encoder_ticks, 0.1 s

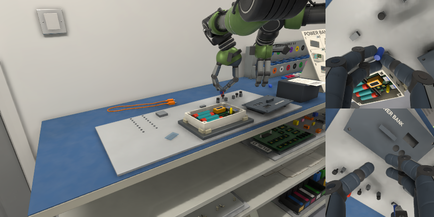R joints -33 -11 104 -38 -81 -105, 395 -97 104, 0 0 -100, -76 64 0, 16, tips 0 -17 145, 12 16 147, -12 16 146. L joints -24 11 78 28 -102 78, 460 30 90, 4 20 -98, -65 -74 -17, 0, tips 0 9 145, 12 -12 147, -12 -3 144. Torso joints 803. Base. Camera -104 566 308, 84 -41 -36, -46 -89 -7
1672,1923,3230,1612,1122,857,16,0,-17,145,12,16,147,-12,16,146,1780,2179,2933,2364,886,2935,0,0,9,145,12,-12,147,-12,-3,144,803,0,0,2048

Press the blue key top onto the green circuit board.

1671,1922,3231,1611,1122,857,16,0,-17,145,12,16,147,-12,17,146,1784,2064,3088,2339,838,2895,0,0,3,142,12,-3,144,-12,-3,144,803,0,0,2048
